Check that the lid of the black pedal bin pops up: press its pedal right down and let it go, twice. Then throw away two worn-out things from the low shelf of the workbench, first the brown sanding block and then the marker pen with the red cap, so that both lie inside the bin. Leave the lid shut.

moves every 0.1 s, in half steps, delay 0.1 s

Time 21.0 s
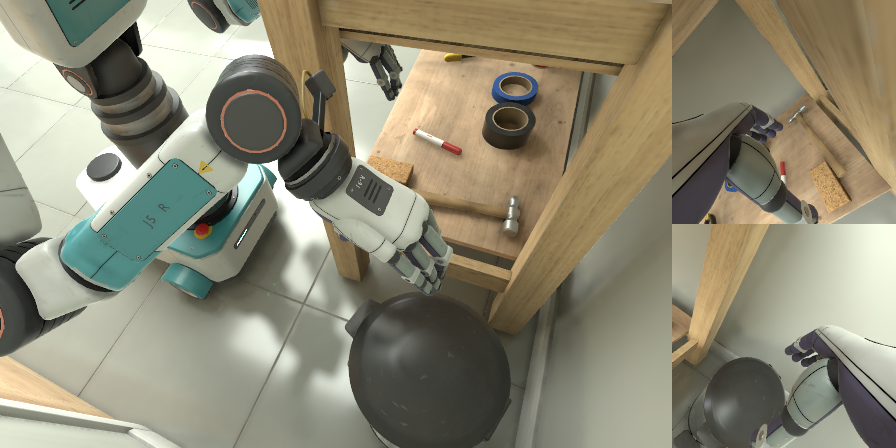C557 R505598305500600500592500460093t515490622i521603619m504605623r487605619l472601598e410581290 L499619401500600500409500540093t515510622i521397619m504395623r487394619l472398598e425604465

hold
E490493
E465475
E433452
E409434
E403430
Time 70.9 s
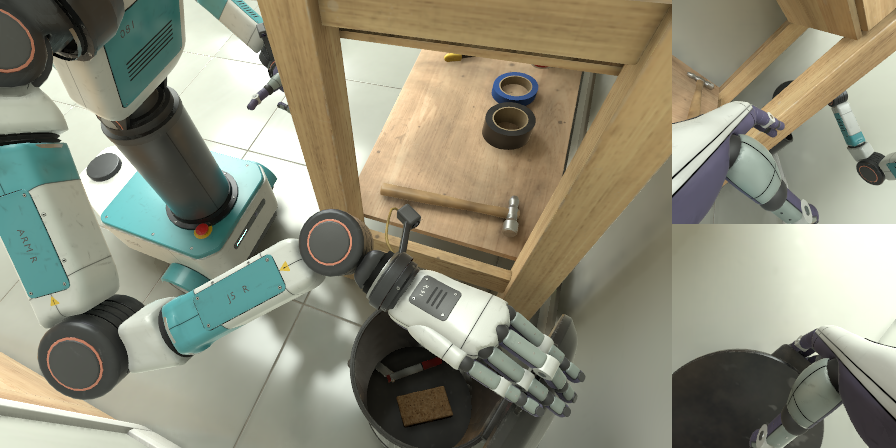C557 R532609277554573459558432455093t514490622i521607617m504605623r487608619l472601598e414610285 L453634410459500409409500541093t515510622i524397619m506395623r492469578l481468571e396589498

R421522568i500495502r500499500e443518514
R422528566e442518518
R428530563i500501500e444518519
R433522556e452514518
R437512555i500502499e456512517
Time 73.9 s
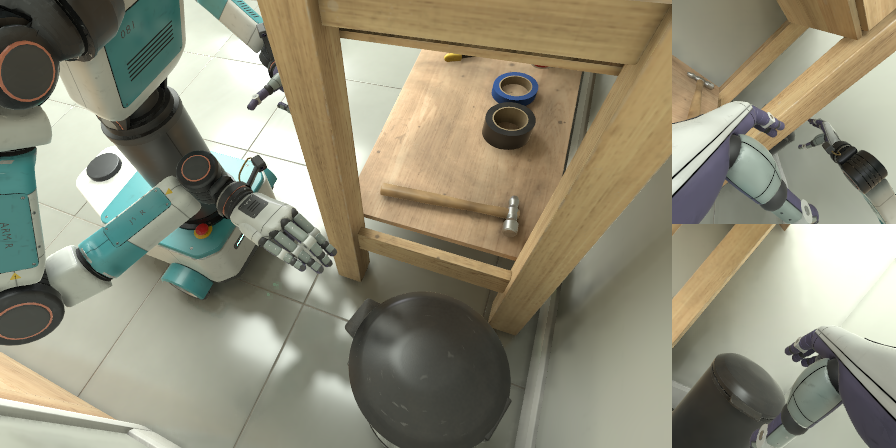C557 R474637327553574459558433455093t515490622i521603619m504605623r487606620l472601598e369619305 L454634410459500409409500541093t515510622i524397619m506395623r492469578l481468571e396589498

done
